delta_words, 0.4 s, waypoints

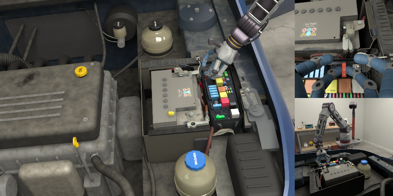R 143 890 973, -61 79 -8, -4 8 100, 38, tips 18 -27 131, 18 27 131, -18 9 146, -18 -9 146. Camera 889, -8 72 69, 99 11 0

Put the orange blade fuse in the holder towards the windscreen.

R right 1 down 2 near 1 tipright 1 close 1t500500500i500501499m500481491r500519491
